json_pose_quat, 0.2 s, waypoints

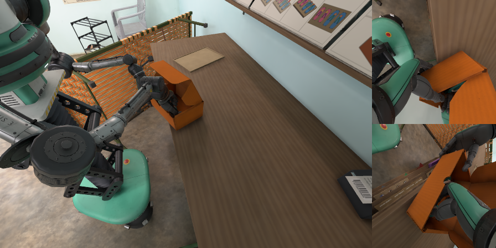R 476 -55 844, 53 -24 -81, -16 91 -37, 7, tips 15 33 125, 24 53 126, 6 56 126, -10 40 66, -22 39 60. L 415 90 842, 48 -85 -20, 10 -18 98, 80, tips 15 0 126, 20 -99 126, 4 -92 126, -13 -93 122, -28 -94 108. Base. Camera 410 -581 1369, 13 65 -75, 97 -25 -4
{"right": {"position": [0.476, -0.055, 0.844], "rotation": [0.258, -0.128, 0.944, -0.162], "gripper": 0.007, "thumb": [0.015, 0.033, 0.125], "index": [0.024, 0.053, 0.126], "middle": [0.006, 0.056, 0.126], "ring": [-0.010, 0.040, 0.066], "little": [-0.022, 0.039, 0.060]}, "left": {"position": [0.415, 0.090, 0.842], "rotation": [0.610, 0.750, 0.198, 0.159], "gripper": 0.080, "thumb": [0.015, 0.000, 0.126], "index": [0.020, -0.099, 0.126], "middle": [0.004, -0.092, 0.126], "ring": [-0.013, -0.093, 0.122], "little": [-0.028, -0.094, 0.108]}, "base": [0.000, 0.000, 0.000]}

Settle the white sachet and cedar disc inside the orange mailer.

{"right": {"position": [0.477, -0.055, 0.844], "gripper": 0.000, "thumb": [0.016, 0.044, 0.121], "index": [0.023, 0.051, 0.124], "middle": [0.006, 0.052, 0.124], "ring": [-0.010, 0.040, 0.063], "little": [-0.021, 0.039, 0.058]}, "left": {"rotation": [0.613, 0.748, 0.199, 0.159], "gripper": 0.065, "thumb": [0.015, -0.029, 0.127], "index": [0.019, -0.080, 0.129], "middle": [0.004, -0.079, 0.125], "ring": [-0.013, -0.086, 0.122]}}
